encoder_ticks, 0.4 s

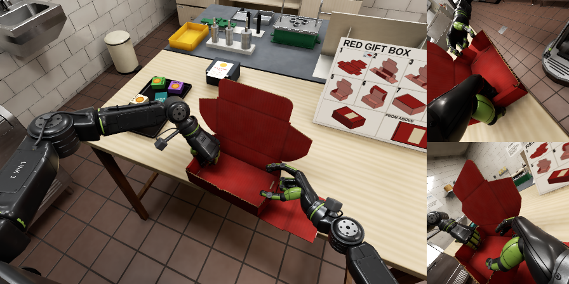R joints 45 56 -63 96 149 -20 -10, 516 -116 940, -7 96 -28, 99 9 5, 64, tips 16 7 124, 23 86 125, 6 86 126, -10 40 66, -22 39 59. L joints 84 29 -95 73 109 -62 -60, 538 100 873, 8 16 -98, 9 98 17, 5, tips 16 -28 124, 22 -48 125, 4 -48 124, -12 -50 121, -27 -48 109. Torso joints 406. Base. Camera 143 -159 1549, 56 31 -77, 42 -91 -5
2558,2680,1327,3136,3739,1822,1938,64,16,7,124,23,86,125,6,86,126,-10,40,66,-22,39,59,3001,2383,969,2881,3283,1342,1368,5,16,-28,124,22,-48,125,4,-48,124,-12,-50,121,-27,-48,109,406,0,0,2048

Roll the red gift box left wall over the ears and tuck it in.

2505,2656,1366,3123,3728,1831,1907,48,15,17,124,23,78,125,6,78,125,-10,40,65,-21,38,59,2995,2382,967,2876,3283,1344,1363,0,18,-45,120,20,-41,123,5,-44,122,-12,-49,121,-27,-48,109,406,0,0,2048
